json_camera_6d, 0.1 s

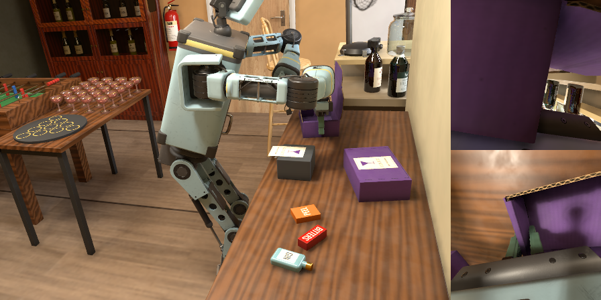R 379 -77 1585, 8 96 28, 12 -29 95, 15. L 436 -191 1761, 92 39 4, 14 -43 89, 2. Base. Camera 675, -10 -90 -43
{"right": {"position": [0.379, -0.077, 1.585], "rotation": [-0.990, 0.040, 0.134, 0.117, -0.292, 0.949], "gripper": 0.015}, "left": {"position": [0.436, -0.191, 1.761], "rotation": [-0.365, 0.816, 0.448, 0.138, -0.428, 0.893], "gripper": 0.002}, "base": [0.000, 0.000, 0.000]}

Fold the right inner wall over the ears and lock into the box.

{"right": {"position": [0.379, -0.071, 1.588], "rotation": [-0.990, 0.031, 0.140, 0.135, -0.136, 0.982], "gripper": 0.000}, "left": {"position": [0.438, -0.188, 1.766], "rotation": [-0.362, 0.819, 0.446, 0.128, -0.430, 0.894], "gripper": 0.000}, "base": [0.000, 0.000, 0.000]}
